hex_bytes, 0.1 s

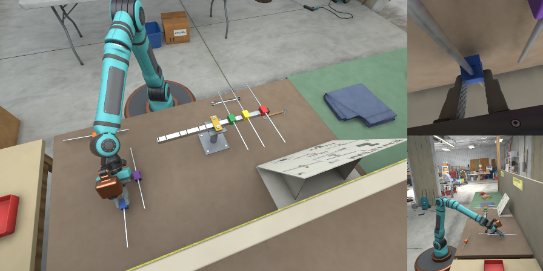R -284 743 155, 23 62 -75, 95 0 30, 24. Camera 788, 2 85 52, 100 -3 0

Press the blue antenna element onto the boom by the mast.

7C77FB7CF800800800FF0
